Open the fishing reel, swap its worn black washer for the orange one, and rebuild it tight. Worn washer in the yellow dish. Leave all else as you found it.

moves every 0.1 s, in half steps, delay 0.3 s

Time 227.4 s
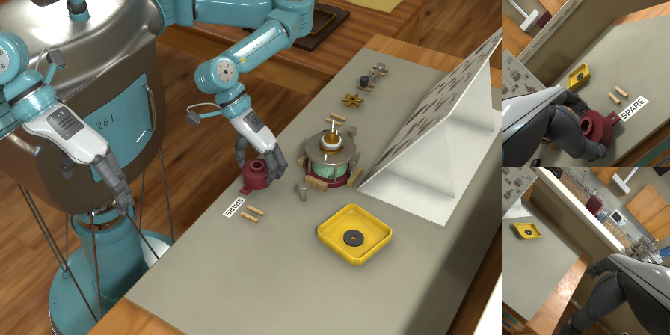C543 R442653408500600500584500445096t515488623i521606624m504606625e363643398 L500716484500600500416500555058t515495624i524422625m507421625e520666559

L518396504500492500500
L529400508502490500500
L549412512502490500500
L568428517500488500500
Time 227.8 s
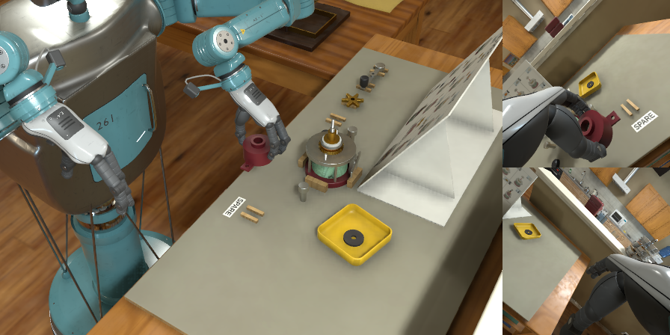C543 R442653408500600500584500445096t515488623i521606624m504606625e363643398 L502696485500600500414500552058t515495624i524422625m507421625e520655560

L586456521500488500500
L598482523500490500500
L604498526500490500500e502508545
L600504525500488500500e501508538
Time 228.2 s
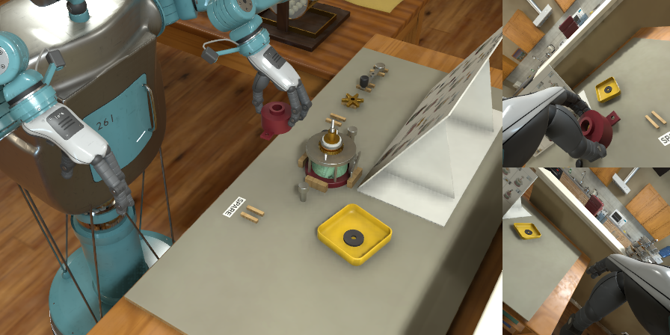C543 R442653408500600500584500445096t515488623i521606624m504606625e363643398 L515681488499600500410499544058t515495624i524422625m507421625e519649566

L578512520500490498500
L551524513500492498500
L526534505
L508542501
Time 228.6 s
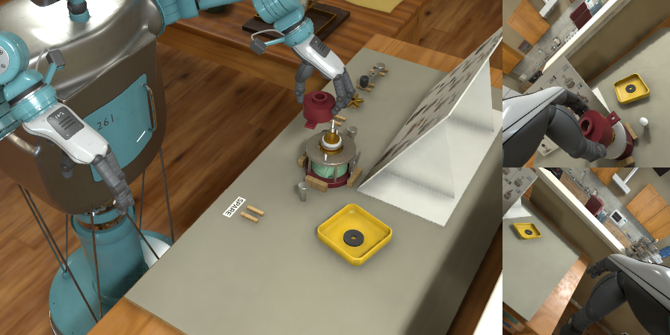C543 R442653408500600500584500445096t515488623i521606624m504606625e363643398 L535682493499600501407499538058t515495624i524422625m507421625e520651573

L500552500
L498558500
L500546500
L500530500
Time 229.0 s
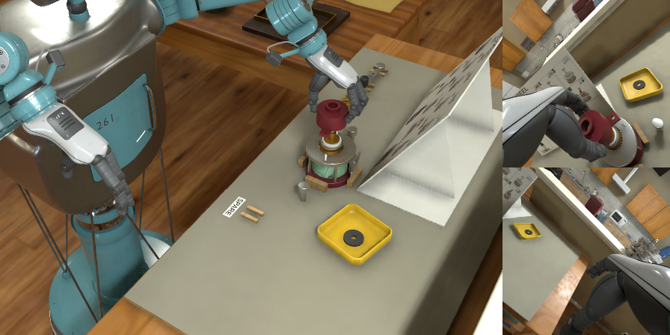C543 R442653408500600500584500445096t515488623i521606624m504606625e363643398 L538691494499600501407499536058t515495624i524422625m507421625e520656575

L500514500
hold
L500500500
hold
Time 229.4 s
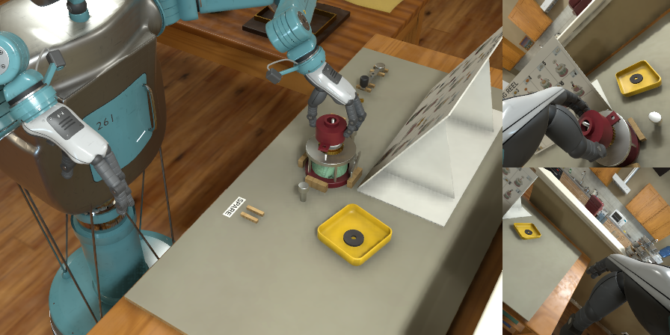C543 R442653408500600500584500445096t515488623i521606624m504606625e363643398 L538698494500600500407499536058t515495624i524422625m507421625e520660576

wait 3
L500502498
L502506498498498500500
L504508497498496500500
L502510498
L500510500
L500510500
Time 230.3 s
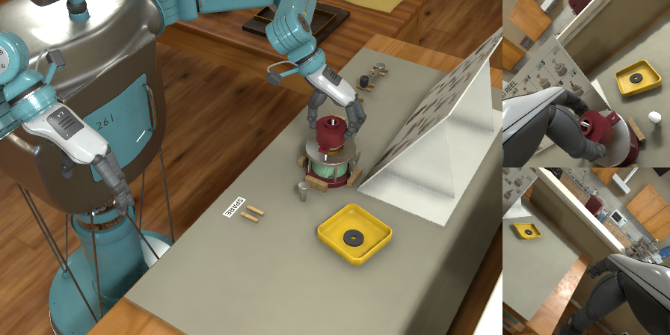C543 R442653408500600500584500445096t515488623i521606624m504606625e363643398 L539699494500600500406500535058t515495624i524422625m507421625e520660575

L500510500
L500512500e500498500
L500510500
L500510500
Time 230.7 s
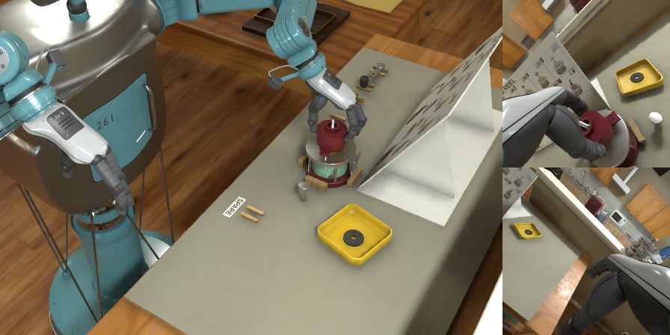C543 R442653408500600500584500445096t515488623i521606624m504606625e363643398 L539701493500600500406500534058t515495624i524422625m507421625e520661575

L500510500
L500510500
L500508500
L500506500
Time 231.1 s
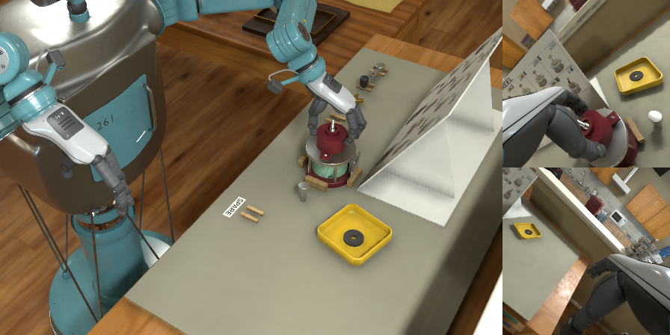C543 R442653408500600500584500445096t515488623i521606624m504606625e363643398 L539703493500600500406500534058t515495624i524422625m507421625e521662576

hold
hold
Lt500491500i500506500m500503500
Lt500498500i500501500m500501500
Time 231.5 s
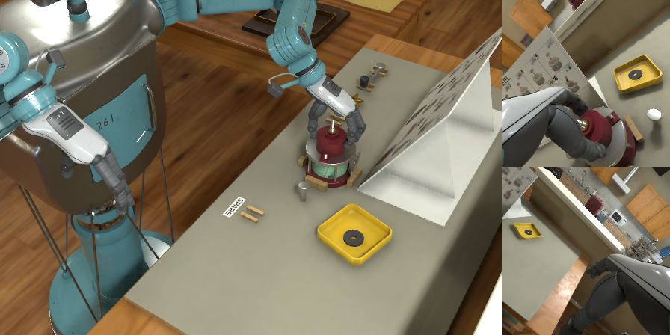C543 R442653408500600500584500445096t515488623i521606624m504606625e363643398 L539705493500600499406500534059t515496624i524422626m507421625e521662576

Lt500501500i500499500m500499500
L500500500t500501500i500499500m500499500
L500490500t500502500i500498500m500498500
L500476500t500502500i500497500m500497500
L500460500t500506500i500491500m500490500
L500452500i500488500m500489500
L500450500t500502500
L500454500t500498500
